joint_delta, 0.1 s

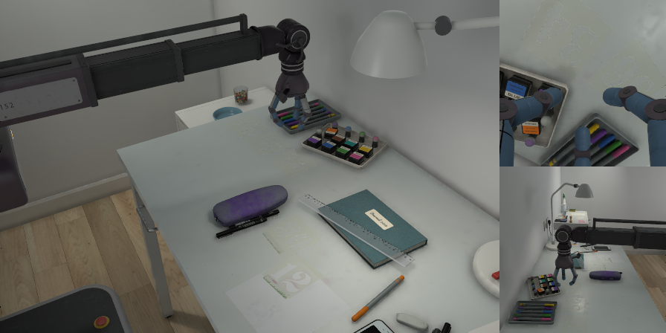R joints 4 181 181 0 -90 -105, 851 -49 90, 0 0 -100, -20 98 0, 50, tips 0 -33 146, 28 17 146, -29 16 146. Torso joints 596. Camera 216 -1090 784, 35 74 -57, 89 -46 -5

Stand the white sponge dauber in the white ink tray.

done
